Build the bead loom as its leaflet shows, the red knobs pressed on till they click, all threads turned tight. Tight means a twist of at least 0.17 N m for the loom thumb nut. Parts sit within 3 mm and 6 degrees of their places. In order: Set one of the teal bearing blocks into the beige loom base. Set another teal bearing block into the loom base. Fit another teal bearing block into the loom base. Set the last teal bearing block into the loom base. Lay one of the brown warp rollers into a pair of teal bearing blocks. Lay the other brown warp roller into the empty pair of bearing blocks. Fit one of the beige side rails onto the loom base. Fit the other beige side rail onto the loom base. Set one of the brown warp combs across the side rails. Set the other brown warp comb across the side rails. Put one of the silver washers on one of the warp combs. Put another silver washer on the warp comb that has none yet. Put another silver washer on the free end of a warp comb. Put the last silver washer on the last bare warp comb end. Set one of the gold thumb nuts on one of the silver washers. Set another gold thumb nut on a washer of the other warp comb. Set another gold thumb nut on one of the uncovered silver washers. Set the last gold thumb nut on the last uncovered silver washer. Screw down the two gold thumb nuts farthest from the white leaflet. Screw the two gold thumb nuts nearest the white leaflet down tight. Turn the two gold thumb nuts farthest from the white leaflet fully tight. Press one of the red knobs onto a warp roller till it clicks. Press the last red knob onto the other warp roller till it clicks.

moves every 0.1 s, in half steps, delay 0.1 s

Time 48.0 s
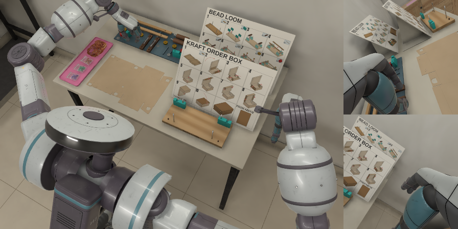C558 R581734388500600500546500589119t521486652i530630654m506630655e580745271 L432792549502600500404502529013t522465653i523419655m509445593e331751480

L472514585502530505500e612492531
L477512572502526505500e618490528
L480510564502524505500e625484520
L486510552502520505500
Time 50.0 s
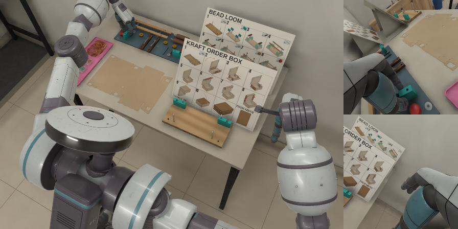C558 R582734388500600500546500589119t521486652i530630654m506630655e580745271 L422804576498600500420498560008t521463653i523422655m509445593e376751490

L500500500t500497500i500505500
Lt500497500i500505500
Lt500499500i500503499
Lt501492498i502509497m500500497
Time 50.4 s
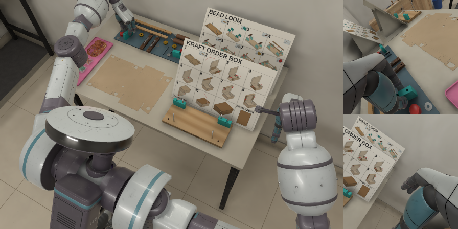C558 R582734388500600500546500589119t521486652i530630654m506630655e580745271 L422804575498600500420498560004t521460653i524426655m509445593e376751490

L500500500t502485495i503515494m500501496
L501488497500498500500t502482494i503517494m500501496
L504472494500494500500i502517494m500500496
L507442481500486500500t502483495m500500496e428478495
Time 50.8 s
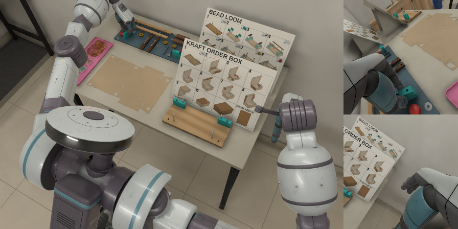C558 R582734388500600500546500589119t521486652i530630654m506630655e580745271 L422804575498600500420498560001t521459653i525428654m509446590e375751490

L510418469500478500500m500500496e398472489
L516400453500470500500m500500496e385470484
L524400441499464498500e385470477
L533416426501460497500t503483495m500500496
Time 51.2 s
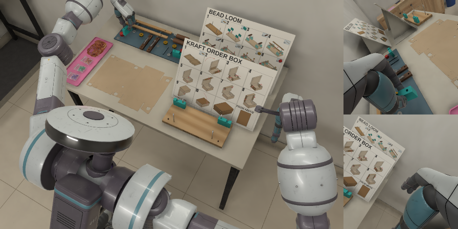C558 R581734388500600500546500589119t521486652i530630654m506630655e580745271 L425790570497600501412497548001t521458652i524428655m509446584e358746488

L538444408499458498500
L544470393498458496500
L549488384498460496500m500499498
L551498379498460496500e416496463
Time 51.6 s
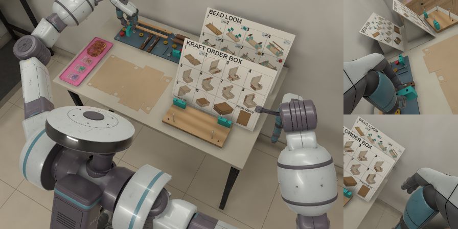C558 R582734387500600500546500589119t521486652i530630654m506630655e580745271 L432777552496600501402496521001t521458653i524428655m509446580e335743482

L553500375498460496500e427490465
L553500375498458496500e443490471
L553502375498460496500e459486477
Re500500500 L552500376499460498500
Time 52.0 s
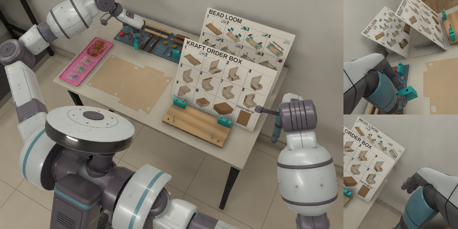C558 R582734388500600500546500589119t521486652i530630654m506630655e580745271 L442777531497600501400497496001t521458653i524428655m509445579e321741475

L552500376499460498500
L552504376499460498500
L552498378499460498500e519472507
L552498378499460498500e537466514
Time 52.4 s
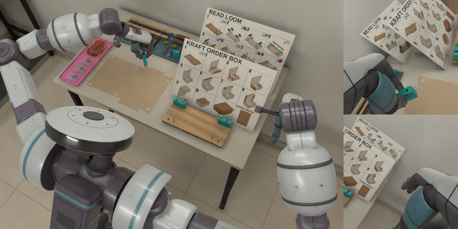C558 R582734387500600500546500589119t521486652i530630654m506630655e580745271 L454777503498600501407498464001t521458653i524428655m509445579e319738473

L551500379497460499500e553462520
L552502378497460499500
L552500378499458498500
L552500378500458500500
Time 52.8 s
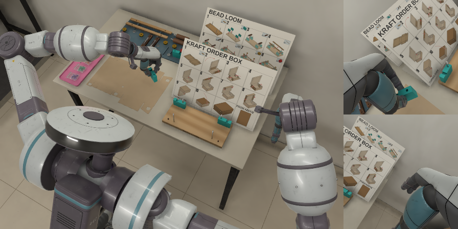C558 R581734387500600500546500589119t521486652i530630654m506630655e580745271 L464777478499600500420499440001t521458653i524428655m509445579e329731477

L551500379500460500500e635442527
L550504383498462501500
L548508388498462501500
L540518408498468501500
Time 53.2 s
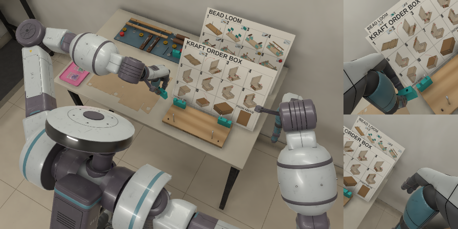C558 R582734388500600500546500589119t521486652i530630654m506630655e580745271 L475777453501600500441500420001t521458653i524428655m509445579e354720483

L532524429501474502500
L518524457499484503500
L510520478498492501500e544494496
hold
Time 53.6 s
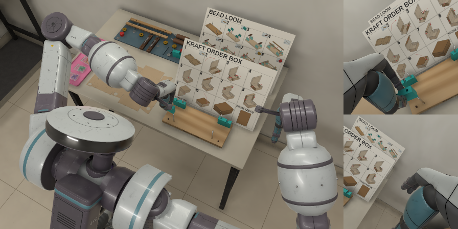C558 R582734387500600500546500589119t521486652i530630654m506630655e580745271 L482781437500600500457500410001t521458653i524428655m509445579e379716484

L499502498500498500500
hold
hold
hold
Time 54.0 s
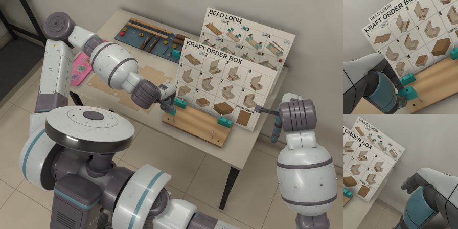C558 R581734388500600500546500589119t521486652i530630654m506630655e580745271 L482782437500600499459500409001t521458653i524428655m509445579e381715484

L503502501502496499500
L503502501504492498500
L502504499504492498500
L500504500
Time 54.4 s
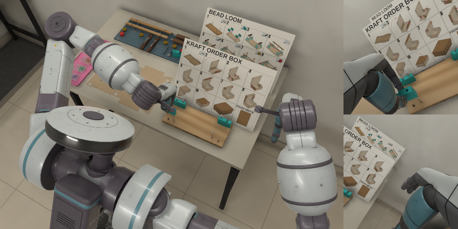C558 R581734388500600500546500589119t521486652i530630654m506630655e580745271 L482782437501600501461501408001t521458653i524428655m509445579e382715484

L500508500t504483495m500499500
L500512500
L500514500
L500512500
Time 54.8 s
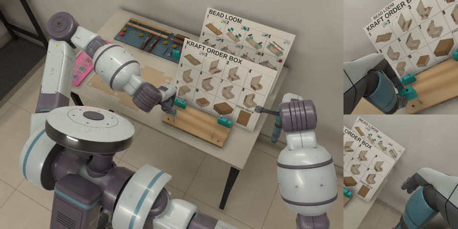C558 R581734388500600500546500589119t521486652i530630654m506630655e580745271 L482784437501600501463502407002t521458653i524428655m509444579e383716484

L500512500
L500512500
L500512500
L500508500
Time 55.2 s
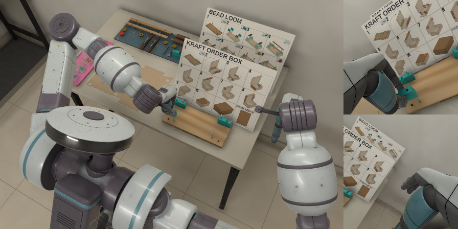C558 R582734388500600500546500589119t521486652i530630654m506630655e580745271 L482786437501600501462502407002t521458653i524428655m509444579e384717484

hold
L502500499
hold
hold
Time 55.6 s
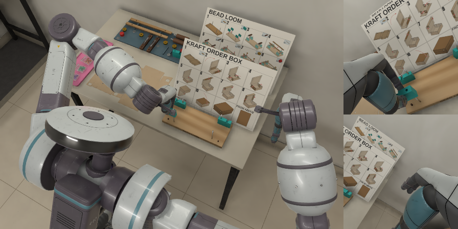C558 R581734388500600500546500589119t521486652i530630654m506630655e580745271 L482787437501600501462502407002t521458653i524428655m509444579e384718485

hold
hold
hold
L500498500
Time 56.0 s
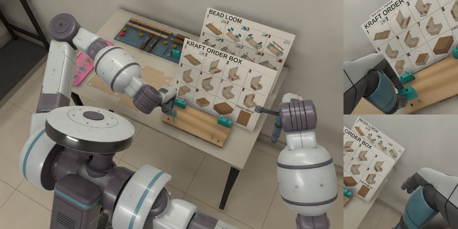C558 R581734388500600500546500589119t521486652i530630654m506630655e580745271 L482787437501600501462502407002t521458653i524428655m509444579e384718485

L500496500499502503500
L500494500
L500492500
hold
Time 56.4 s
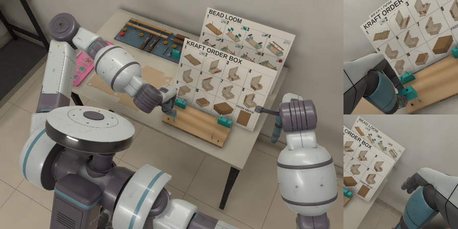C558 R582734388500600500546500589119t521486652i530630654m506630655e580745271 L482786437500600501462501408002t521458653i524428655m509444579e384717484

hold
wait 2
L500504500
L500510500503500501500
L500512500
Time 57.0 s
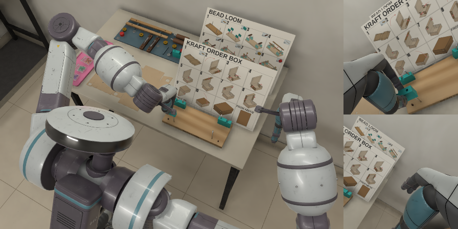C558 R582734388500600500546500589119t521486652i530630654m506630655e580745271 L482785437500600501462501408002t521458653i524428655m509444579e384717484

L500510500
hold
L498502501
hold
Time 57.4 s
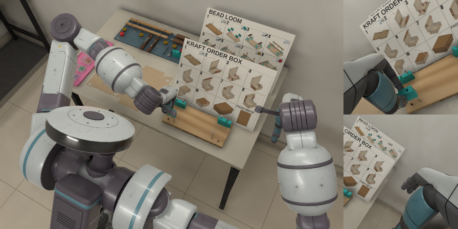C558 R582734388500600500546500589119t521486652i530630654m506630655e580745271 L482788437499600502462502408002t521458653i524428655m509444579e385718485

hold
L500512500
L500526500500502500500
L500542500
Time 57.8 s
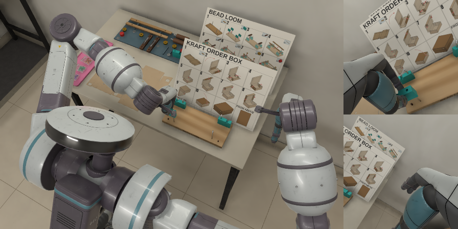C558 R582734387500600500546500589119t521486652i530630654m506630655e580745271 L482788437499600502462502408002t521458653i524428655m509444579e385718485

L501550502500502500500e509524505
L503546501
L500534500t503487496i502513495
L500524500t501496499i501504499
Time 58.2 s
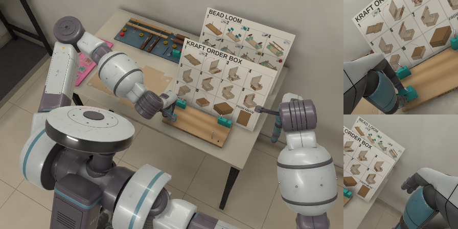C558 R582734388500600500546500589119t521486652i530630654m506630655e580745271 L482797437499600502460502408002t521458653i524428655m509444579e386723486

L500516500t500501500i500499500
hold
L500502500
Lt500501500i500499500
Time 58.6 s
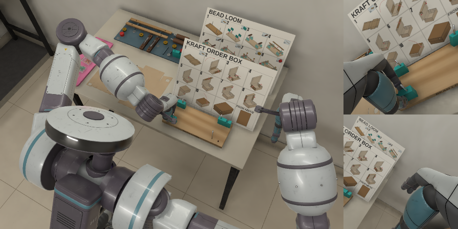C558 R582734388500600500546500589119t521486652i530630654m506630655e580745271 L482801437499600502460502408005t521460653i524426655m509444579e387726486

Lt500503500i499497500
Lt500506500i499492500m500501503
Li499494500m500501504
Lt500502500m500501509
Lm500500505
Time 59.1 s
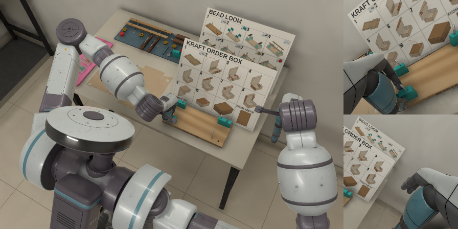C558 R582734388500600500546500589119t521486652i530630654m506630655e580745271 L482801437499600502460502408012t521465653i523421655m509445581e387726486

hold
L500496500t500502501i500498500m500500503
L500484500500502500500t500505501i499494500
L497470503500506500500t500508500i499491500
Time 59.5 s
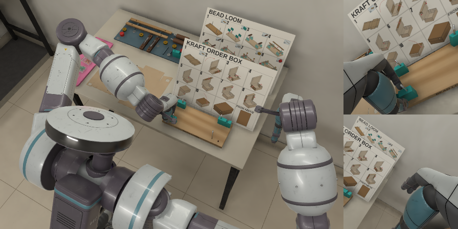C558 R582734388500600500546500589119t521486652i530630654m506630655e580745271 L482801437499600502460502408014t521466653i523418655m509445587e387726486

L487456515500516500500t500510500i498490500m500500503
L475450531499526498500t500511500i499490500e401470494
L457458556499538498500t500511500i499490500e350476489
L448472578499544498500t500511500i500490500m499500501e323506483
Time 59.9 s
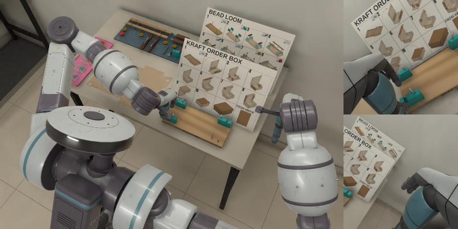C558 R582734387500600500546500589119t521486652i530630654m506630655e580745271 L481794439499600502453502412028t521475654i522408655m509445591e377722486

L444488600497548499500e311538475
L451498614497550499500m500500501e325550467
L464502626497552499500e356548464
L479500630499552498500e398542469
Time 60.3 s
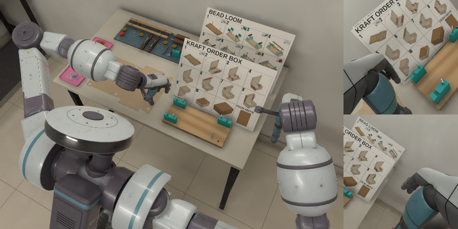C558 R581734388500600500546500589119t521486652i530630654m506630655e580745271 L470790458500600502425501433046t521488654i521397655m508445592e341726481

L496502631499550498500e439534481
L509502632499550498500e482522495
L523506630499550498500
L534510625500550500500
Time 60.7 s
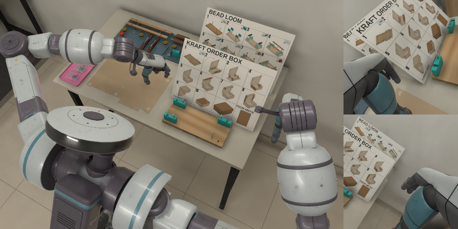C558 R581734387500600500546500589119t521486652i530630654m506630655e580745271 L468790484500600501407500464047t521488654i521397655m509445593e328732477

L544516623500550500500
L553516619502552499500e591534536
L560518613502552499500e606536536
L562514608502550499500e622534533
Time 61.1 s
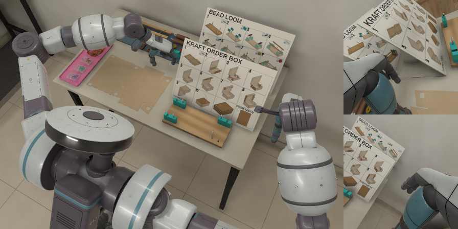C558 R581734388500600500546500589119t521486652i530630654m506630655e580745271 L474792507500600500400500495047t521488654i521397655m509445593e341739483

L562516599502546499500e630532527
L557514588503540501500e628524517
L544512564503530501500e605516510
L530506541503520501500
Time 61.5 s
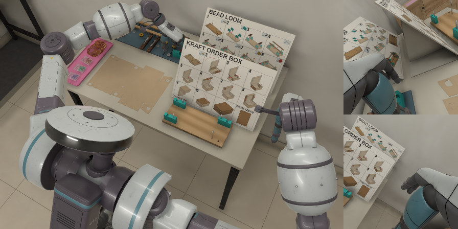C558 R582734388500600500546500589119t521486652i530630654m506630655e580745271 L487795528500600499404501529047t521488654i521397655m509445593e367746489

L513502520
hold
L498498501
hold
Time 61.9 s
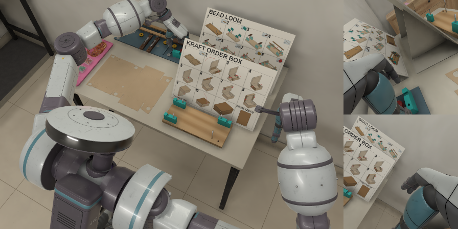C558 R582734388500600500546500589119t521486652i530630654m506630655e580745271 L492797535499600500409500541047t521488654i521397655m509445593e377747489

hold
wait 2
L501500502
hold
hold
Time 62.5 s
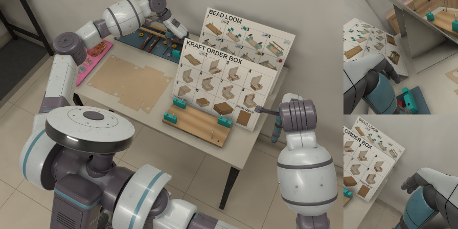C558 R582734388500600500546500589119t521486652i530630654m506630655e580745271 L492796536499600500408499540047t521488654i521397655m509445593e376747489

hold
L497512499
L496524500
L496538500502502499500
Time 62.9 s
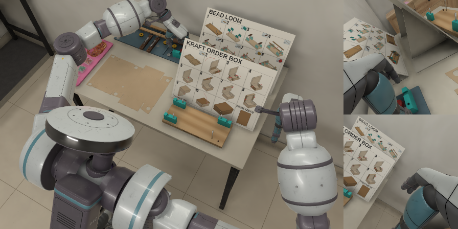C558 R582734387500600500546500589119t521486652i530630654m506630655e580745271 L492798536499600500408499540047t521488654i521397655m509445593e376747490

L498542501t500498500
L499536498t500494500i500504500
L500520500t500491500i500507500
L502506499t500490500i500510500
